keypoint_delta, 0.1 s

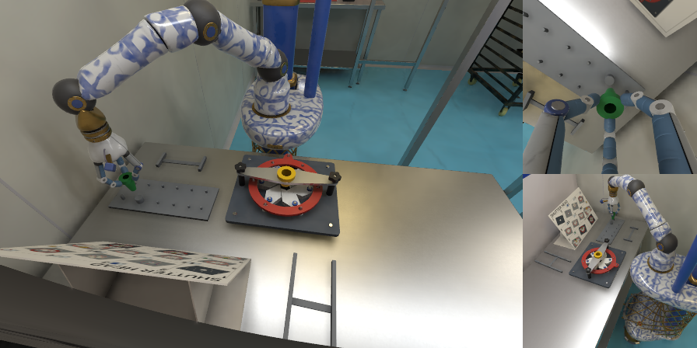R -399 507 466, 0 100 0, -100 1 1, 34, tips 0 -25 146, 22 13 146, -21 12 146. Base. Camera 620, -1 73 68, 100 1 0

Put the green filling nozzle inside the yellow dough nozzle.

R559483501486499500515500500t500510497i487492495m512493495 B500500500
